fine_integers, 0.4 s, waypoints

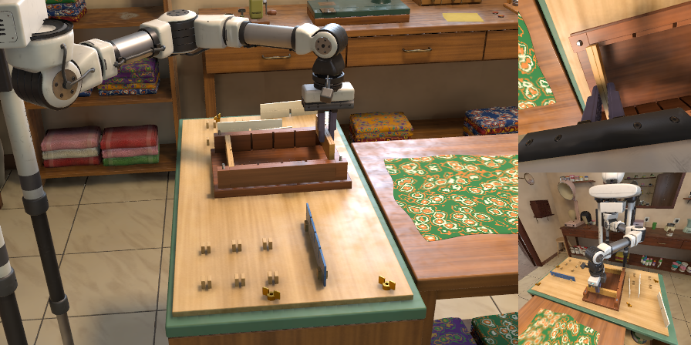R 821 95 106, -1 0 -100, -100 -2 1, 11. Base. Camera 572 -1279 743, 6 88 -46, 100 -8 -2
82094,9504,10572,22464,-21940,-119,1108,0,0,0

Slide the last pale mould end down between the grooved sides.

82142,9509,8406,22368,-22052,27,8,-9,10,0
